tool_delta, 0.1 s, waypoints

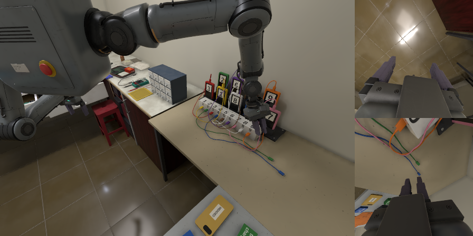R 352 526 543, 28 89 -35, 96 -22 19, 18. L -662 587 840, 0 100 0, 98 0 -19, 94. Base. Camera 672, -3 62 78, 100 5 0

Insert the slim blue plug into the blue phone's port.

R477515557499483479500 L499500500 B500500500
